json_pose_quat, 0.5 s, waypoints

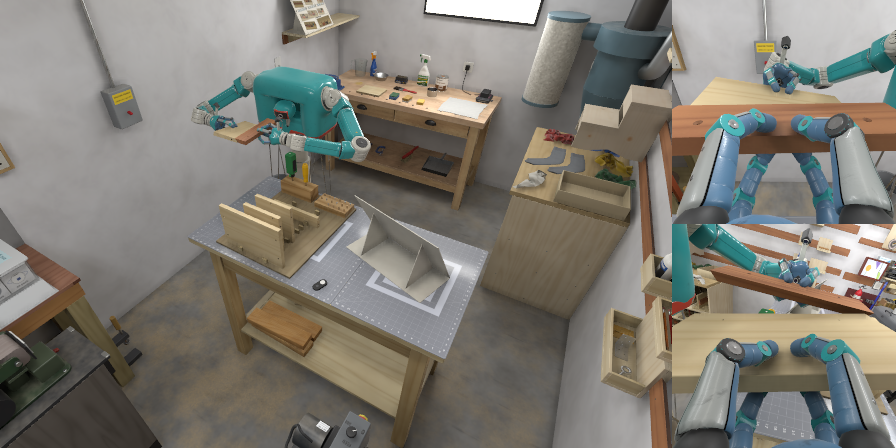R 405 -98 1290, -9 99 -12, 85 2 -53, 21, tips 0 -16 122, 17 0 122, 0 18 123, -18 0 123. L 398 74 1311, 1 -100 0, -71 0 71, 24, tips 0 18 122, 19 0 122, 0 -19 122, -19 0 122. Base. Camera 1670 1226 2123, -67 -39 -63, -50 86 0
{"right": {"position": [0.405, -0.098, 1.290], "rotation": [0.593, -0.637, -0.394, -0.293], "gripper": 0.021, "thumb": [0.000, -0.016, 0.122], "index": [0.017, 0.000, 0.122], "middle": [0.000, 0.018, 0.123], "ring": [-0.018, 0.000, 0.123]}, "left": {"position": [0.398, 0.074, 1.311], "rotation": [0.653, 0.653, -0.269, 0.274], "gripper": 0.024, "thumb": [0.000, 0.018, 0.122], "index": [0.019, 0.000, 0.122], "middle": [0.000, -0.019, 0.122], "ring": [-0.019, 0.000, 0.122]}, "base": [0.000, 0.000, 0.000]}

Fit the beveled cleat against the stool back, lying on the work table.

{"right": {"position": [0.396, -0.062, 1.278], "rotation": [0.655, -0.653, -0.267, -0.271], "gripper": 0.007, "thumb": [-0.001, 0.008, 0.106], "index": [-0.021, 0.004, 0.089], "middle": [-0.003, -0.026, 0.077], "ring": [0.024, 0.003, 0.079]}, "left": {"position": [0.397, 0.074, 1.312], "rotation": [0.653, 0.653, -0.269, 0.273], "gripper": 0.009, "thumb": [-0.001, -0.001, 0.111], "index": [-0.006, 0.002, 0.107], "middle": [-0.004, 0.009, 0.104], "ring": [0.009, 0.002, 0.103]}}
